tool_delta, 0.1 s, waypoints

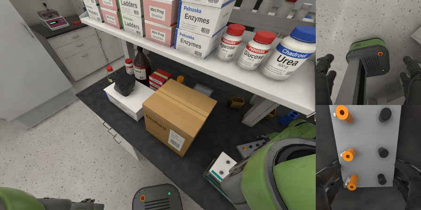R 680 767 263, 0 100 0, -22 0 98, 94, tips 18 -56 147, 18 54 147, -18 54 147, -18 -56 147. L -442 989 -71, 29 96 -3, 12 0 99, 126, tips 18 74 147, 18 -74 147, -18 -74 147, -18 74 147. Base. Head -8 51. Camera 1684, 0 78 62, 100 0 0

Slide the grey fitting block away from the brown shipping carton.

R483440500500501511485t500519500i500467497m500467497r500535497 L501500500500499500500r500500500 B500500500
